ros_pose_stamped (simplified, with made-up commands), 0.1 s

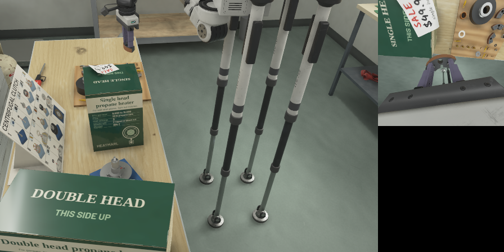R 592 45 369, 0 0 -100, 42 -91 0, 36. Base. Camera 556 1378 1035, -14 -76 -64, -99 13 6
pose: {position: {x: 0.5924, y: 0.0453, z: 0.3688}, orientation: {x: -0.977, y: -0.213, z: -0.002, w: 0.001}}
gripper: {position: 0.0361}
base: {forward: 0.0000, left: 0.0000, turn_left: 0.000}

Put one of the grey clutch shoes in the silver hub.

pose: {position: {x: 0.6044, y: 0.1003, z: 0.3688}, orientation: {x: -0.976, y: -0.217, z: -0.006, w: 0.000}}
gripper: {position: 0.0253}
base: {forward: 0.0001, left: -0.0001, turn_left: 0.000}
